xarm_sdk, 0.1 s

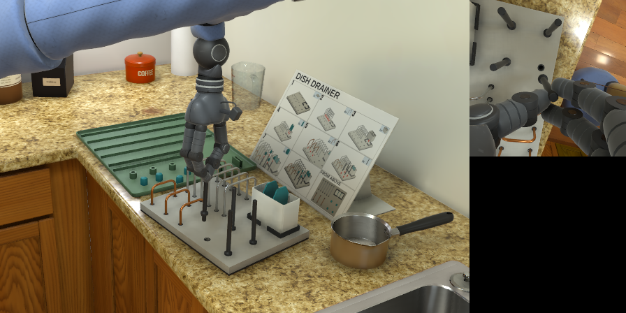R 532 -398 193, -14 -9 -99, -99 11 13, 0, tips 0 -8 176, 15 13 178, -15 3 175. Base. Camera -489 -1189 839, 74 52 -43, 59 -81 4
arm.set_servo_cartesian([531.6, -397.9, 193.0, 172.5, -5.7, -95.4])
arm.set_gripper_position(0)
arm.move_thumb(0.0, -8.4, 175.8)
arm.move_index(15.2, 13.2, 178.3)
arm.move_middle(-15.2, 3.5, 175.3)
base.move(0.0, 0.0, 0.0)

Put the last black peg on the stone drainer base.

arm.set_servo_cartesian([526.9, -407.0, 171.8, 172.5, -6.1, -95.3])
arm.move_thumb(0.0, 5.4, 169.3)
arm.move_index(15.2, -3.6, 171.4)
arm.move_middle(-15.2, -1.4, 173.0)
